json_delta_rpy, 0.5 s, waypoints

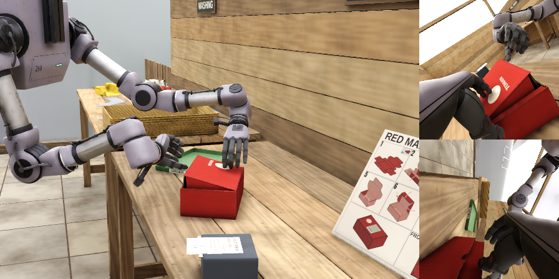R 490 -19 125, 61 64 -46, -60 76 26, 36, tips 14 19 125, 22 69 125, 5 70 125, -13 69 122, -33 70 109. L 626 87 94, 0 -32 -95, -3 95 -32, 71, tips 15 -4 125, 24 -90 126, 5 -90 125, -15 -89 122, -37 -89 109. Base. Camera 837 -1385 523, -18 96 -23, 98 19 1

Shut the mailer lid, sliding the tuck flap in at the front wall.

{"right": {"position": {"x": -33.7, "y": -39.6, "z": 25.2}, "rotation": {"roll": 0.0, "pitch": 0.1, "yaw": 0.1}, "grip": 0.32, "thumb": {"thumb_x": 1.0, "thumb_y": 5.1, "thumb_z": -0.9}, "index": {"index_x": -0.2, "index_y": 0.1, "index_z": 0.0}, "middle": {"middle_x": 0.0, "middle_y": 0.2, "middle_z": 0.1}, "ring": {"ring_x": -0.2, "ring_y": 0.1, "ring_z": 0.1}, "little": {"little_x": 0.4, "little_y": -0.3, "little_z": 0.3}}, "left": {"position": {"x": -2.5, "y": 0.1, "z": -16.6}, "rotation": {"roll": 0.7, "pitch": -0.3, "yaw": 0.0}, "grip": 0.72, "thumb": {"thumb_x": -0.1, "thumb_y": 0.6, "thumb_z": 0.0}, "index": {"index_x": 0.1, "index_y": 3.9, "index_z": 0.6}, "middle": {"middle_x": 0.0, "middle_y": -0.2, "middle_z": 0.0}, "ring": {"ring_x": 0.0, "ring_y": 0.0, "ring_z": -0.1}, "little": {"little_x": 0.1, "little_y": 0.7, "little_z": 0.1}}}
